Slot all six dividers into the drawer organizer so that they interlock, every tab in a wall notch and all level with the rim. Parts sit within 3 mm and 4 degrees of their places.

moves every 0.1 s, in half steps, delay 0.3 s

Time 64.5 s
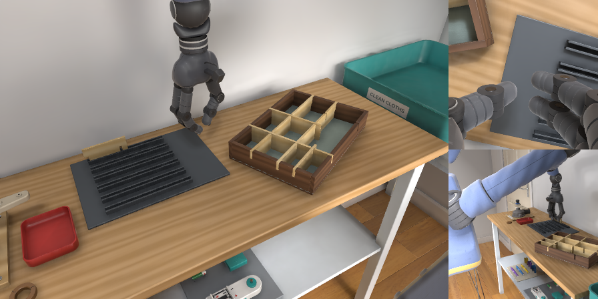C538 R478617427500600499421500439013t500482676i515518678m485517678e585499436

R429496505502562502500e438506482
R429496505502562502500e441524490
R430498507502560502500e441528490
R430500507499560504500e437508476
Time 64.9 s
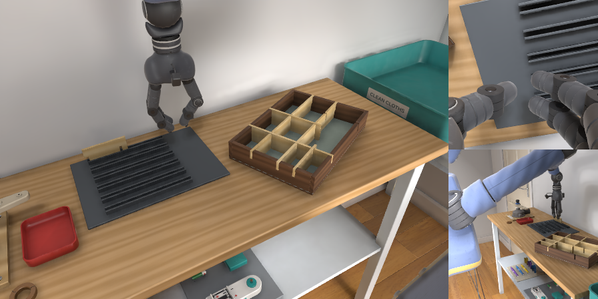C538 R463617429499600499402499480013t500482676i515518678m485517678e572501433

R431500505501560504500e437506472
R429498503502560502500e434522477
R431502503502562502500e432536481
R430506507502560502500e432536477
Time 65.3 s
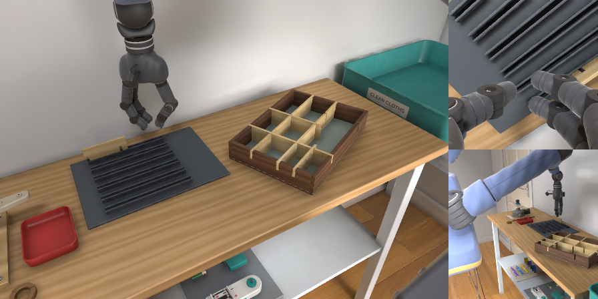C538 R448617431498600500403498526013t500482676i515518678m485517678e558503429

R431510505502560502500e428522464
R437510504502556502500e432518463
R445512503504550503500
R464518501504534503500
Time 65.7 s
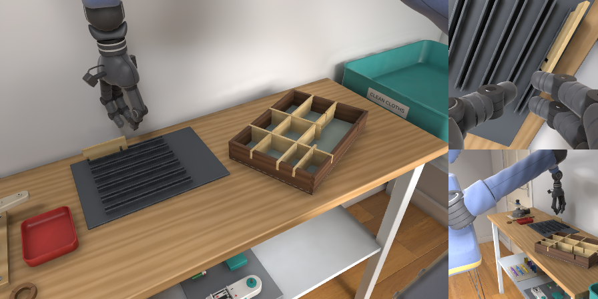C538 R433619433498600502424497566013t500482676i515518678m485517678e544508424

R480520499502522502500
R494510501
hold
R501498496
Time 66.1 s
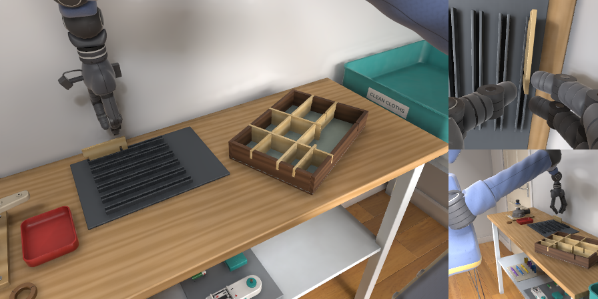C538 R422622434498600504449496586013t500482676i515518678m485517678e532513417

hold
hold
hold
R502512502
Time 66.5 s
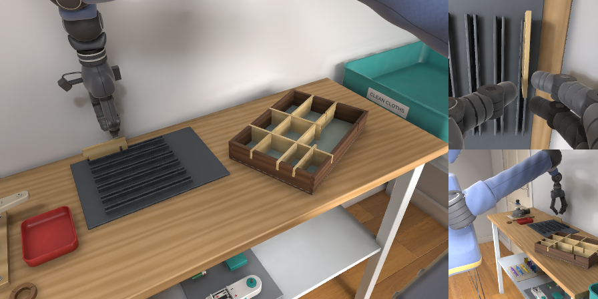C538 R422623434497600504452495587013t500482676i515518678m485517678e532515418

R501524506500498498500
R501524504
R500514500
R500518498
R501526496
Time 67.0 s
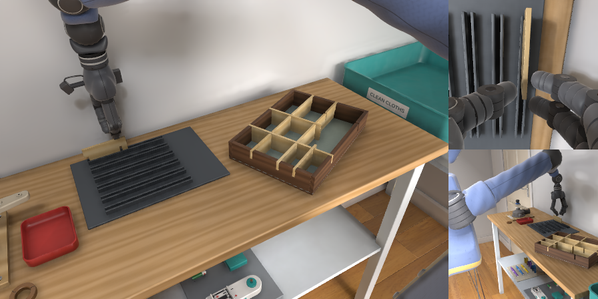C538 R422626435498600504451496587013t500482676i515518678m485517678e531517418

R501528496e492520501
R500520498e494516501
R498508498e494510499
hold
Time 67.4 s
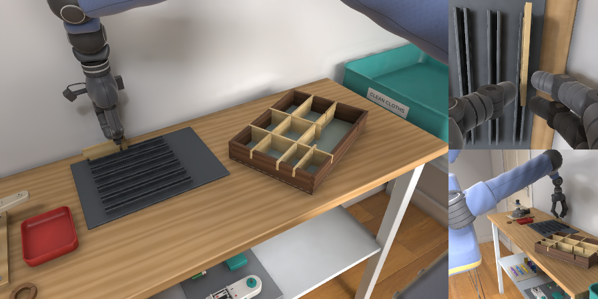C538 R422631435498600504451496587013t500482676i515518678m485517678e530520419

hold
hold
Rt500504500i500495500m500496500
Rm500495500
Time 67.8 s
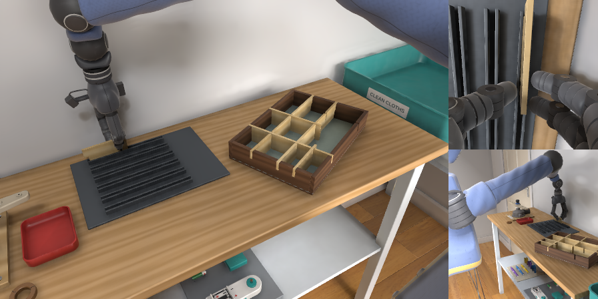C538 R422634435498600504451496587013t500482676i515518678m485517678e530521419

Rt500505500i500495500m500495500
Rt500504500i500494500m500495500
Rt500504500i500494500m500495500
Rt500503499i500497499m500497499
Rt500512494i500491495m500491495
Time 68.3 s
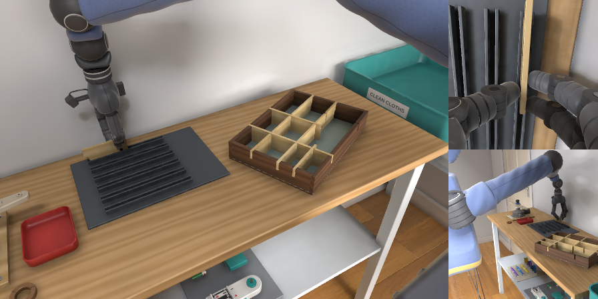C538 R422634435498600504451496587005t500485676i515513678m485513678e530521419

Rt500520489i500485492m500485492
R501494496t500522488i500483491m500483492
R501470496t500521489i500483492
R502442498
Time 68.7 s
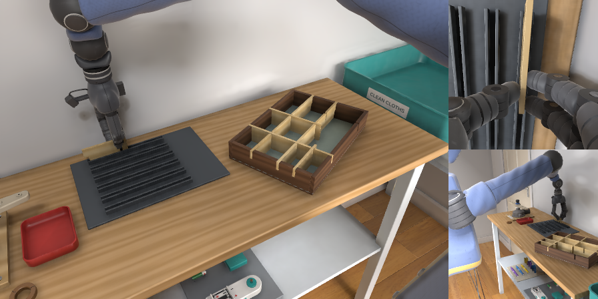C538 R422634435498600504451496587002t500487677i515511678m485511678e530521419

R512418500500498500500
R528412500500494500500e527450497
R565426509500480500500e564442518
R603450515500466500500e600446539
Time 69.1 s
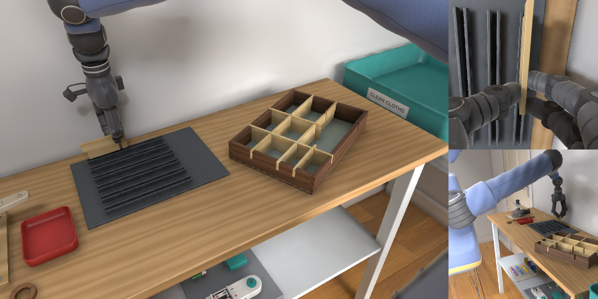C538 R422628435498600504451495587000t500488676i515511678m485511677e531517419

R624472520498456500500e619458550
R631488519498450498500e623468548
R631496519500448498500e620474542
R629500517500446498500e620476536
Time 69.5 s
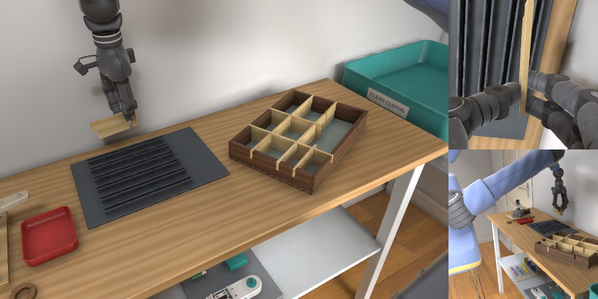C538 R435614437497600505439495579000t500488676i515511678m485511677e546505423

R629498517498446498500e619478528
R627498519498448498500e616482521
R629498519498448498500e617486517
R627498519500448498500e616486511
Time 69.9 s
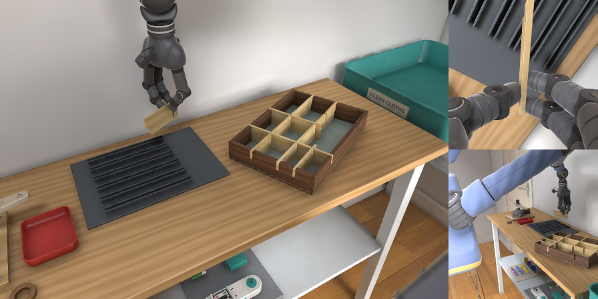C538 R463612442496600504414494550000t500488676i515511678m485511677e573497432

R627498517500448498500e614488505
R629498519500448498500e615490499
R627498519500450498500e611494496
R627498519501448496500e612496492
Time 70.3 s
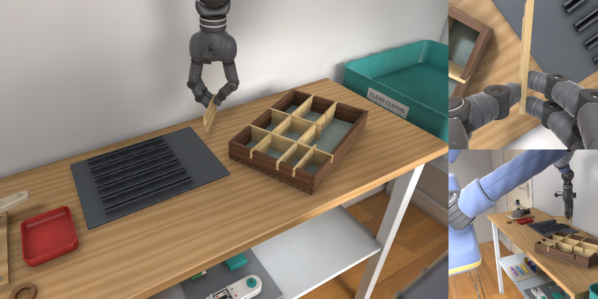C538 R491612446495600501401495514000t500488676i515511678m485511677e600492436

R627498519501448496500e609498486
R627498519498450498500e607502482
R625498518498450498500e606504480
R621500516500450498500e601514481
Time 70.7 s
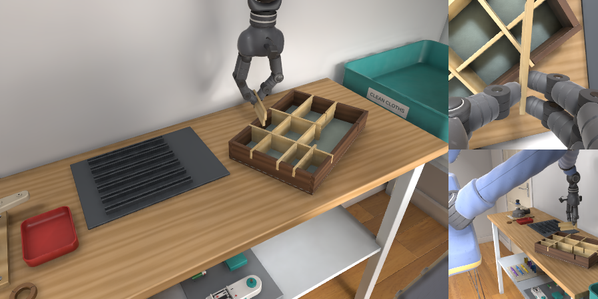C538 R519612451495600500403495475000t500488676i515511678m485511677e627490434

R609504514503456496500e596540492
R595508514501462496500e583546497
R577512512501468496500e562530492
R559514508500474498500e548518490
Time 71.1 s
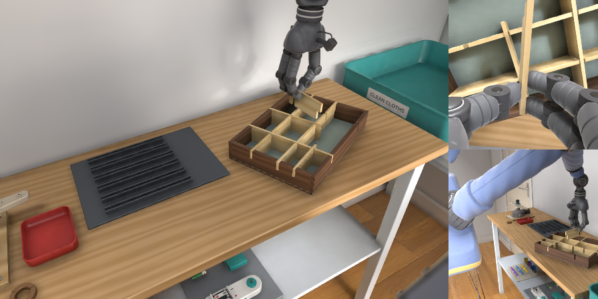C538 R546613455495600497420494441000t500488676i515511678m485511677e651491430

R536516503500482498500
R520516501500490498500
R508510499
hold
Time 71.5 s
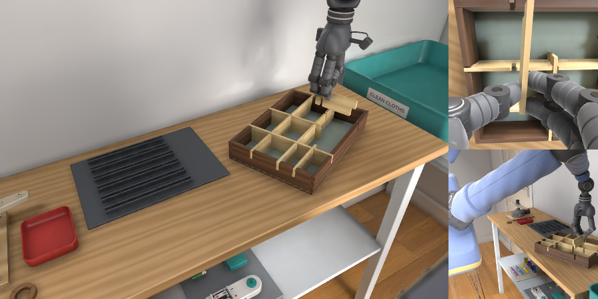C538 R563616458496600496437495423000t500488676i515511678m485511677e666498428

hold
hold
hold
R500504498498498500500e505516507
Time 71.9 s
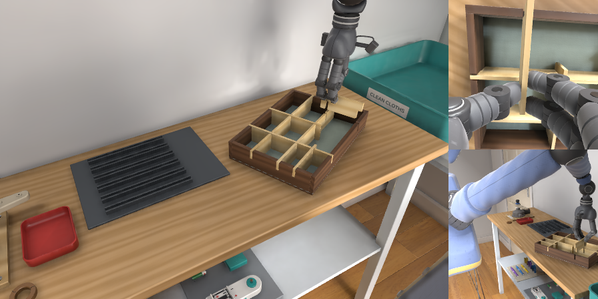C538 R566618459497600496440495420000t500488676i515511678m485511677e668500428

R502510498496498501500e513532512
R502512498e515536512
R500512498e506532513
R497512496
R499514496
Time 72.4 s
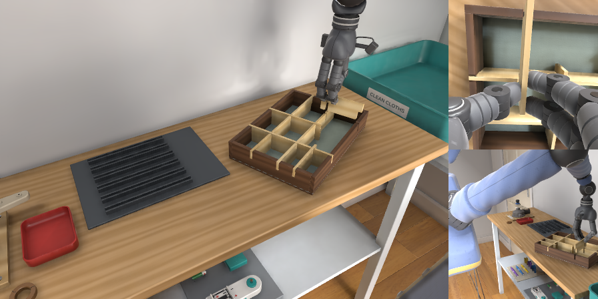C538 R566619459496600495441494420000t500488676i515511678m485511677e669502429

R499516496
R500518498
R500518498
R500518498
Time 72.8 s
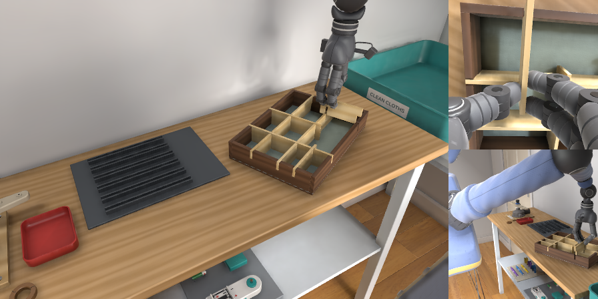C538 R566623459496600494441493420000t500488676i515511678m485511677e670506431

R498518498
R498518498
R501512496
hold
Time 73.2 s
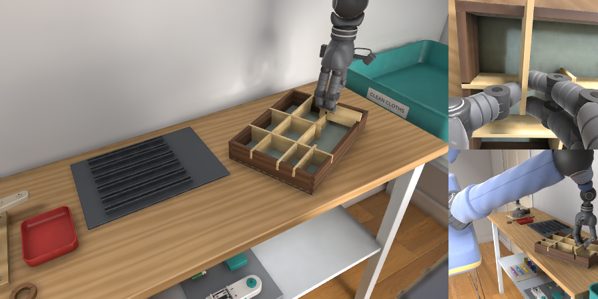C538 R566627459496600494441493420000t500488675i515511678m485511677e669508432

hold
hold
R500500498t500510496i500491497m500491497
R498496498t500499500i500499500m500499500
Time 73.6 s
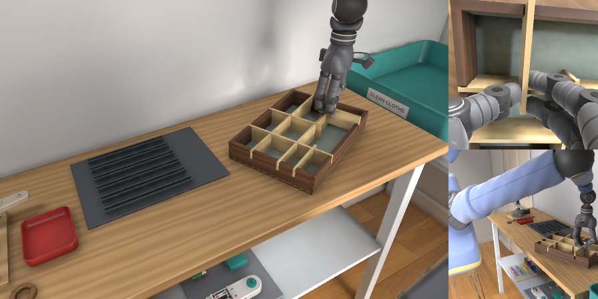C538 R566629459496600495441493420000t500489675i515511678m485511677e669510432

R498494498t500498500i500501500m500501500
R498492498t500498500i500503500m500503500
R498484498504498497500t500497499i500504499m500504499e494486497
R498474498509500495500e491478495
R502470498509500493500t500499500m500502500e491478495
R506472503509500493500t500498501i500502501m500502501e491482495
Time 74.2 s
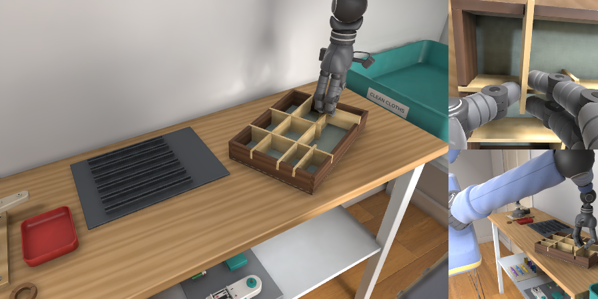C538 R566628459496600494441493420005t500486676i515513678m485513678e669509432

R509478507509500493500
R511488508507500493500t500498501
R508498503m500501500
R502504500502500498500
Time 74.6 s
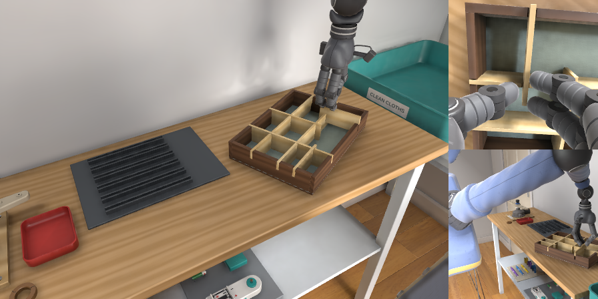C538 R567623460500600501441501419010t500484676i515516678m485516678e667504431

R500510498
R500514498t500499500
R500518498
R500520498i500501500
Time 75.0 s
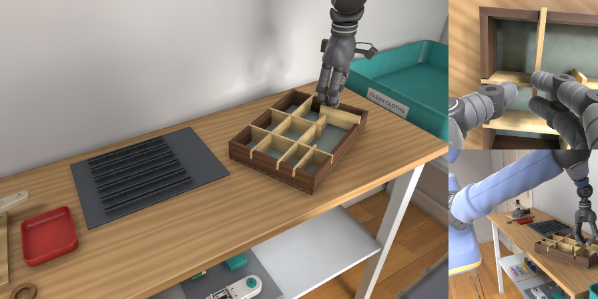C538 R569622461503600504441505419013t500482676i515517679m485517678e666503431

R498520498
R498518498m500501501
R500516498i500501500
R501512496m500501501
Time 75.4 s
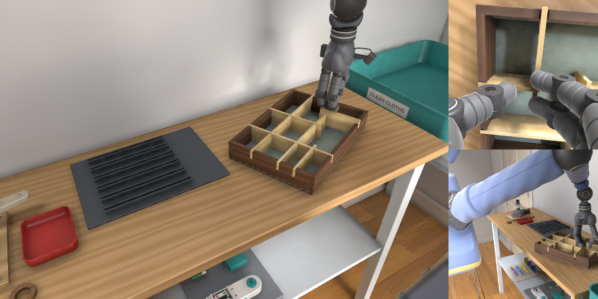C538 R569626461503600504441505419013t500481676i515517678m485517678e666505432

R501508496
Rm500502501
Rm500503501
Ri500503501
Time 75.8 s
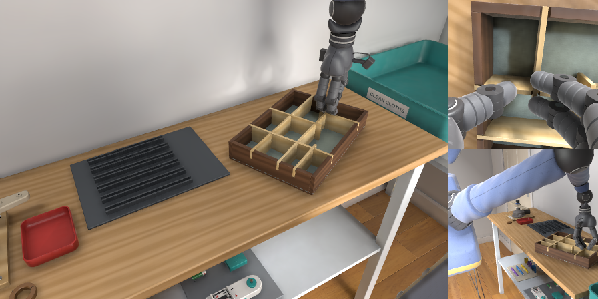C538 R568629461503600504441505419013t500481676i515517677m485516678e665506433

Rt500495500i500508502m500509502
R500500498t500487500i500518501m500519501
R498490498t500479500i500530501m500525501
R497476496t500477500i500530501m500535500e501488494
R497460496502498500500e504480488
R499442496i500505500m500509500e508476485
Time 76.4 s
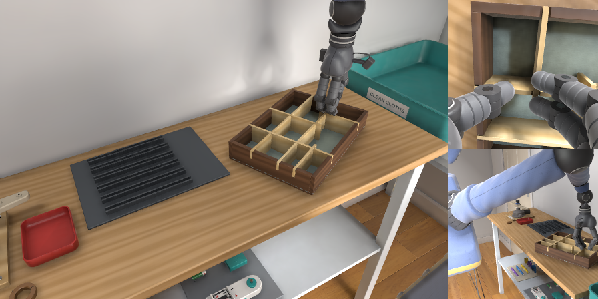C538 R569629461503600504441505419022t500476676i515520677m485520677e665506433

R499428496500500500500i500499500m500497500e508474483
R499412494i500497500m500494500e507468479
R497400490e505462474
R493394479m500498500e504456472
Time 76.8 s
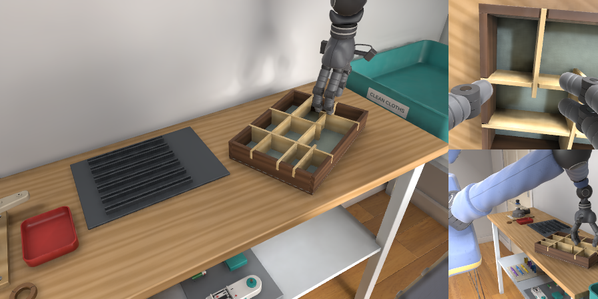C538 R568621461503600505442505419074t500454676i515548678m485552678e666502430

R488400468e500454472
R484428452e490444466
R481456441e488448468
R482476439e492468481
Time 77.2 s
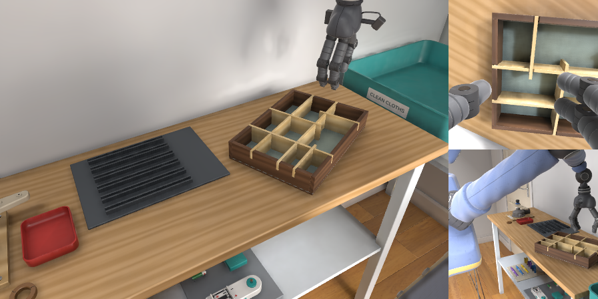C538 R568601459502600504442505419071t500453676i515546678m485547678e668493424

R483490445
R487500460
R491500473
R494498483
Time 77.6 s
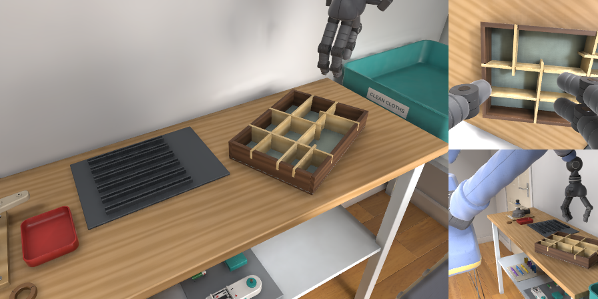C538 R564590448503600505442506419070t500453676i515546678m485546678e666483418

hold
hold
hold
hold
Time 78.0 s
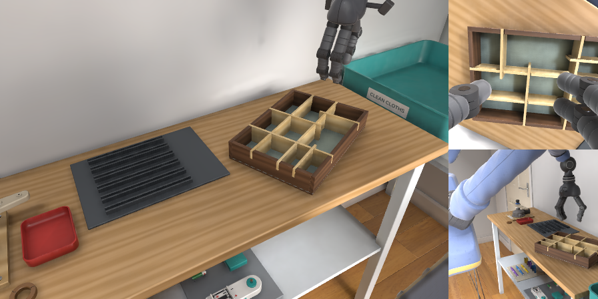C538 R563591442503600505441506419070t500453676i515546678m485546678e665482418

hold
hold
hold
hold
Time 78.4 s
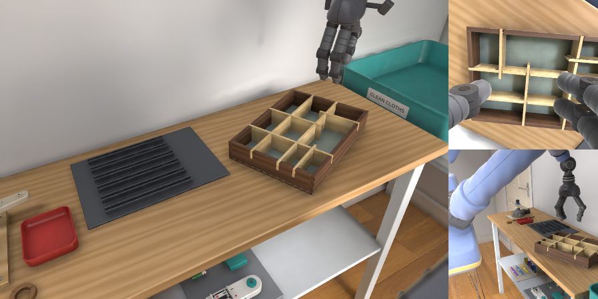C538 R563591442503600504441505419070t500453676i515546678m485546678e665482418

hold
hold
hold
hold
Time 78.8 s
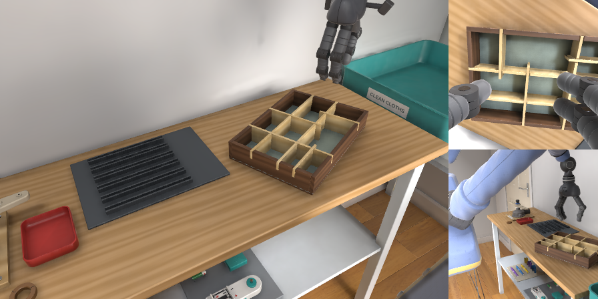C538 R563591442503600504441505419070t500453676i515546678m485546678e665482418

done
